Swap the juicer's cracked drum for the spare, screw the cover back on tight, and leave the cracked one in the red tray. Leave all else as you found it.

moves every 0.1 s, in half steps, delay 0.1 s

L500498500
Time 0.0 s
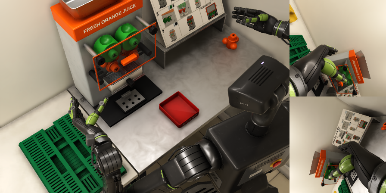C553 R587707502401485500495534594096t515488623i521606624m504606625r487607622l472604602e689758468 L448714410513483598595474482096t515512623i521394624m504394625r487393622l472396602e471792351

B496502504
B485508514
R501496494 B472516526
L501498482 B460522537
B453525543
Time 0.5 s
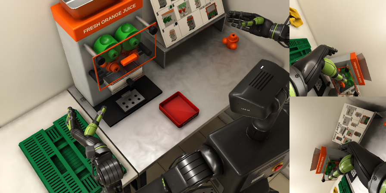C553 R580707495401485495490535593096t515488623i521606624m504606625r487607622l472604602e685758465 L447714395508484598596474488096t515512623i521394624m504394625r487393622l472396602e472791339

B452525544
B457523540
B466518532
B478511520
B492504508
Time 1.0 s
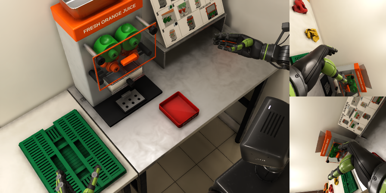C553 R565706463403485480476534591096t515488623i521606624m504606625r487607622l472604602e672759453 L447714345494483598596474502096t515512623i521394624m504394625r487393622l472396602e480791296

hold
hold
hold
hold
hold
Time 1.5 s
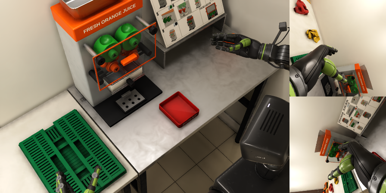C553 R564707465403485480476535591096t515488623i521606624m504606625r487607622l472604602e670759452 L447714346493483598596473502096t515512623i521394624m504394625r487393622l472396602e481792292

hold
hold
hold
L501500502
R500508500e500510500 L500508500e500510500
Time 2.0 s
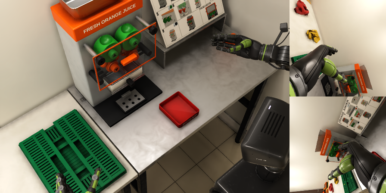C553 R564707464403485480476534591096t515488623i521606624m504606625r487607622l472604602e670758452 L447714345493483598596474502096t515512623i521394624m504394625r487393622l472396602e481792292

R502524499e500524500 L502522499e500524500
R502538499e502540499 L502538499e501538502
R502548499e503546498 L502548499e505550504
R502550499e505548496 L500550500e505550504
R500544500e502544499 L500542500e500544500
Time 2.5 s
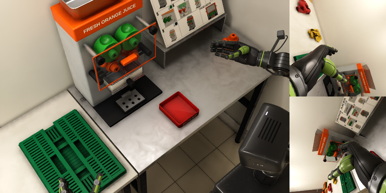C553 R564716464403485480476534591096t515488623i521606624m504606625r487607622l472604602e671766451 L447724345493483598596474502096t515512623i521394624m504394625r487393622l472396602e482800293

R500538500e498540501 L501538502e499540498
R500538500e500540500 L501538502e499540498
R500540500e500542500 L500540500e500540500
R501540502e500540500 L500538500e500540500
R501534502e498536501 L500532500e496534498
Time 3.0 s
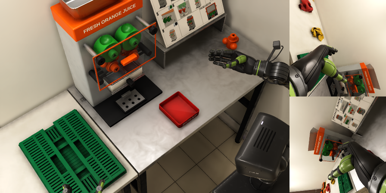C553 R564728464403485480476534591096t515488623i521606624m504606625r487607622l472604602e671778451 L447736345493483598596474502096t515512623i521394624m504394625r487393622l472396602e482812293

R500522500e495528506 L500522500e491522494
hold
hold
hold
hold
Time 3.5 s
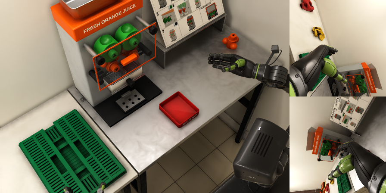C553 R564732464403485480476534591096t515488623i521606624m504606625r487607622l472604602e670784452 L447739345493483598596474502096t515512623i521394624m504394625r487393622l472396602e481817292

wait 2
Lr500504501
Li501500500m501500500r500524499l501512505
Li502500500m502500500r501558481l505543504
Lr502560455l507563481
Li502500500r502539451l505551456
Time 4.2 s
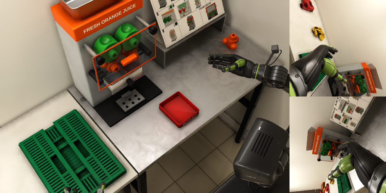C553 R564732464403485480476534591096t515488623i521606624m504606625r487607622l472604602e670784452 L447739345493483598596474502096t515512623i522395624m505394625r487422620l473411608e481817292

Lr502512467l503523457
hold
Ll500499491
Lr500499495l500499496
Rr500497501
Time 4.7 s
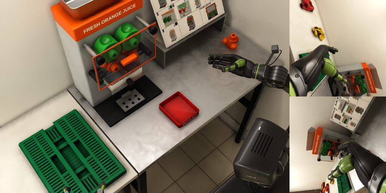C553 R564732464403485480476534591096t515488623i521606624m504606625r487607622l472604602e670784452 L447739345493483598596474502096t515512623i524395624m506394625r490461571l479462562e481817292

Ri501500500m501500500r500476499l501488505
Ri502500500m502500500r501442481l505457504
Rr502440455l507437481
Ri502500500r502461450l505449456
Rl503477458
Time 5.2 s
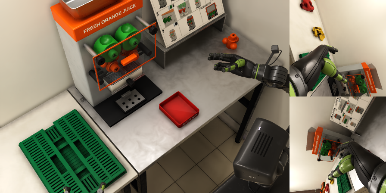C553 R564732464403485480476534591096t515488623i523605624m506606625r488551604l476562606e670784452 L447739345493483598596474502096t515512623i524395624m506394625r490460566l478461560e481817292

Rr501499488
Rl500501491
R498498501496498501500t500508501i500489501m500492500r501501495l500501495 L500498503t500492501i500511501m500508500
R496498501482492506500t500512501i500485501m500488500 L498498511t500488501i500515501m500512500
R490496500468486511500t500514501i500487500m500488500r500500497 L497498522501502504500t500486501i500513500m500512500
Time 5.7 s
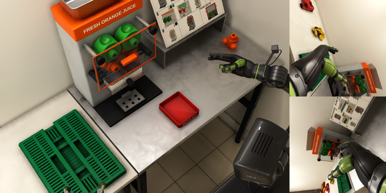C553 R564732464403485480475535590096t515489623i524603625m506605625r490540569l478539561e670784452 L447739345493483598596474502096t515511623i524397625m506395625r490460566l478461560e481817292

R484496499455480516500t500512500i500489500m500488500 L493496538500502507500t500488500i500511500m500512500
R480496500446476521500t500513500i500489500m500488500 L491494552500502507500t500487500i500511500m500512500
R480496500441474521500t500506500i500494500m500488500 L491492569500502510500t500494500i500506500m500512500
R480494500440474520500t500505500i500495500m501495500 L493488578499502516500t500495500i500505500m500505500
R480492500440476520500t500501500i500499500 L498484581498500517500t500499500i500501500m501500500
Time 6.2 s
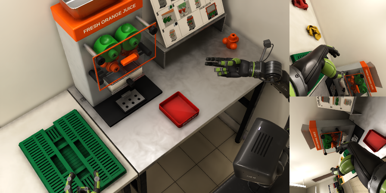C553 R560730463413459474452563561059t515509624i524582625m506585625r490540566l478539560e663791455 L446738357496483598598480501059t515491624i524418625m506416625r490460566l478461560e480816293

R480490500440476520500t501513499i499493500m500495499r500500498l501500499 L501482582495498516500t501486499i499507500m500505499r500500498l500500499
R480490503439474518500t500501500i500499500m500499500r499500500l501500500 L507478580492496519500t500499500i500501500m500501500r500500499l501500500
R480490503440474517500t501514499i499493500m500492499r500500498l500500499 L511474579490496523500t501486499i499507499m500508499r500500498l501500499
R480490503442476519500t499497500i500502500m500501500r500500501l500500501 L514472579488494524500t499504500i500498500m500500501r500500501l500500501
R479488506442476519500m500501500 L517470577485490526500m500499500
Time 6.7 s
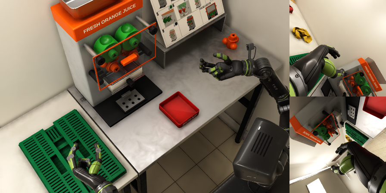C553 R555726464427432488431573506048t516516624i523578625m506580625r490540566l479539559e651799457 L447733379497488599600498503047t516484624i523422625m506420625r490460565l479461559e472805295

R479488506440476517500i501504500 L519468573482486529500
R480486507440474517500 L523468570481484532500
R477486510440474517500 L527468572481484534500
R476486511440474517500 L527472577480484533500
R477486512440474517500 L529474576478484534500
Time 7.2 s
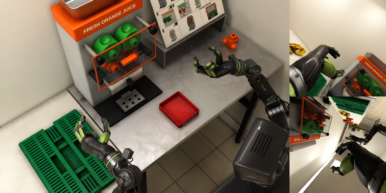C553 R549723467440422515426548453052t515514624i524580625m506580625r490540566l479539560e640806458 L452726400486503599595527512052t515487624i523420625m506419625r490460566l478461560e462788309

R477486512440474517500e460516497 L531478572479484536500
R477486512440474517500e463512497 L532482566480484537500
R475486514442474516500e464508499 L530486560480484537500
R474488515442474516500 L526490555480484537500
R472488516440472517500 L524492552481484539500
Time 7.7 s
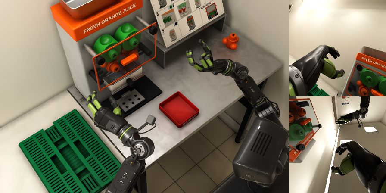C553 R542720473445430545438499422052t515514624i524580625m506580625r490540566l479539560e630809457 L459721420468514594578560517052t515487624i523420625m506419625r490460566l478461560e461781333

R473490518442472519500 L521496549483486540500e506486535
R473492520442472519500 L519498546484488539500e503484520
R473492520443472520500 L517500542484490539500
R474494519444472522500 L516502538483490540500
R472498519442474523500 L512504536483492540500
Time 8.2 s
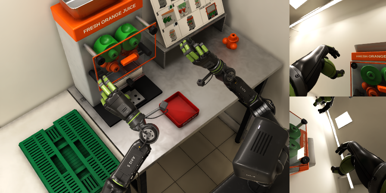C553 R533718480441451564464445424052t515514624i524580625m506580625r490540566l479539560e625806459 L464721433450514586547587513052t515487624i523420625m506419625r490460566l478461560e462777342

R472500519441480524500e476484508 L511504534483494540500
R473502518442484526500e461494501 L510504530481494542500
R474504515442486529500e441508491 L508506527480496540500
R472506513440490530500e426516481 L505506524480496540500
R471508512440494530500e414518472 L504508522480498540500
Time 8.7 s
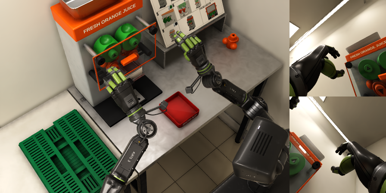C553 R525720486437474573495407463052t515514624i524580625m506580625r490540566l479539560e615804460 L467722443441507580510600498052t515487624i523420625m506419625r490460566l478461560e462775342

R473510508441496531500e407518462 L502508519479498538500
R475512504444498529500e411510461 L501508514479498536500
R480510500454500525500e436494475 L500506510485500526500
R486506498466500518500e464482492 L502502506490500517500
R494504499483502510500e484486499
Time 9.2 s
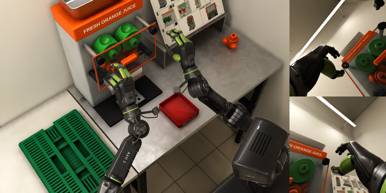C553 R517724488437497578522404514052t515514624i524580625m506580625r490540566l479539560e593807452 L466725448437501578477595481052t515487624i523420625m506419625r490460566l478461560e461771338

hold
R504498499500500500500
hold
hold
R503498500
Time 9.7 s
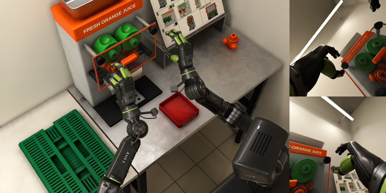C553 R516725488438500578527406521052t515514624i524580625m506580625r490540566l479539560e591805452 L466725448437500578474594479052t515487624i523420625m506419625r490460566l478461560e461770338

hold
L504496499
L506494498
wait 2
R502498499498500501500t500501500i500499500m500499500 L503498500498500504500t500499500i500501500m500501500
R500498500492500509500e492494499 L501498502488500514500t500496500i500502500l501500499
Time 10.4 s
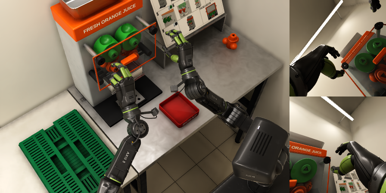C553 R517725488438500578527406521052t515514624i524580625m506580625r490540566l479539560e591805452 L467724448437500578474594479052t515487624i523420625m506419625r490460566l478461560e461770338

R498496501483500520500e484486499 L497496502476500528500t501491500i500504500m500504500r500500498l501500498
R495494504470500537500m500499500e473472500 L494496505461500549500t500499500i501500500m500501500r500500499l501500500
R494492505461500551500e461454501 L492496506448500564500t500502500i500499500r500500501
R492494503458500554500e459448498 L492496506445502566500i500498500r500500501l500500501
R494494505458500551500e456452491 L494494505448502561500
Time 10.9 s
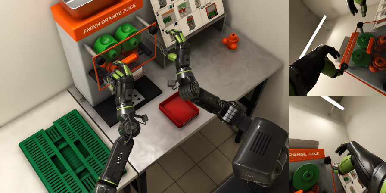C553 R515724490437500578550423540050t515514624i524579625m506579625r490540566l479539560e586799452 L465724450437500578444570455046t515483624i524422625m506421625r490460566l479461559e460758330

R495494506460500547500e458454487 L496494505452500556500
R495496506462500546500e454462479 L498494507453500555500
R495494506462500546500e451466471 L495494506455500553500
R495496506465500541500e463468477 L492494503459500548500
R497494502472500533500e477464490 L493494500467498540500
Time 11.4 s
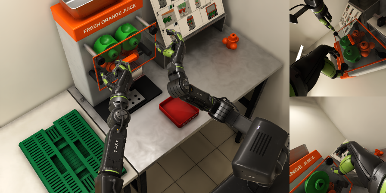C553 R512724491437500578575472560050t515514624i524579625m506579625r490540566l479539560e574788447 L463724452438500578422506438049t515485624i524421625m506421625r490460566l479461560e473724324

R500498503478500527500e489466498 L496496501472498533500
R497498502479500526500e492468499 L497498502473500530500
R498496504479500526500e492468499 L498496504474500529500e548462524
R498496504476500528500e492464499 L499498506471500534500e536476525
R498494504472500533500e494458499 L496496505465500544500
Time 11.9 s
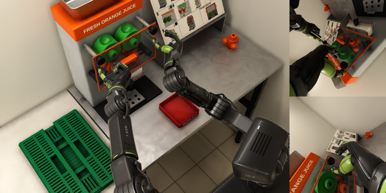C553 R511723492437500578578507563050t515514624i524579625m506579625r490540566l479539560e570779446 L461723453438500578427464442049t515485624i524421625m506421625r490460566l479461560e490707328

R495494504470500537500e493454498 L494494505461498549500
R497496502471500534500e497460500 L496496505463498545500e525492534
R500496503476500528500e500468500 L499498506469498538500e516502531
R500496503484500519500 L500498503478500527500
hold
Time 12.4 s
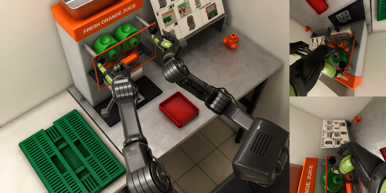C553 R509723494438500578570546555050t515514624i524579625m506579625r490540566l479539560e569768446 L460723454437500578451422461049t515485624i524421625m506421625r490460566l479461560e497703336

hold
hold
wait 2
R504498499
R506496498
R506496498
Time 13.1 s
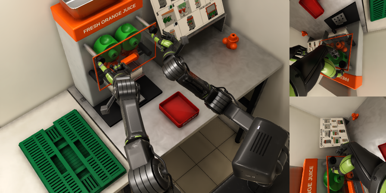C553 R509722494437500578568550554050t515514624i524579625m506579625r490540566l479539560e568767445 L459723455437500578455418464049t515485624i524421625m506421625r490460566l479461560e498703337

R504496499
hold
hold
R498500507t500503500i500498500m500499500l500500499e506494505 L498496507t500497500i500501500m500501500
R492500513t501512499i499494499m500495499r500500498l500500498e509486508 L494496515t501490499i500505499m500504499r500500498l500500498e484514519
R489500518t500506500i500497500m500497500r500500499l500500499e509482508 L490496520t500495500i500502500m500502500r500500499l500500499e480518523
